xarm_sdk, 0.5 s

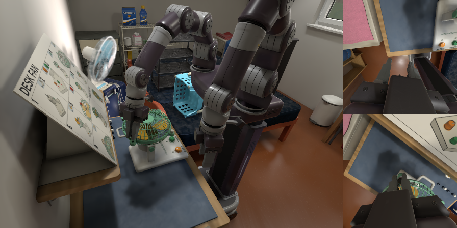R 514 102 256, 18 18 -97, 71 -70 0, 13. L 319 311 283, -1 0 -100, -31 -95 1, 45. Base. Camera 605 650 754, -34 -74 -58, -93 37 6
right.set_servo_cartesian([513.5, 101.8, 255.9, 179.9, -15.0, 45.3])
right.set_gripper_position(120)
left.set_servo_cartesian([319.2, 311.2, 283.2, 179.7, 0.4, -18.0])
left.set_gripper_position(405)
base.move(0.0, 0.0, 0.0)

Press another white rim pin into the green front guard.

right.set_servo_cartesian([514.6, 100.2, 243.9, 180.0, -15.0, 45.3])
right.set_gripper_position(0)
left.set_servo_cartesian([319.4, 311.2, 283.2, 179.7, 0.4, -18.0])
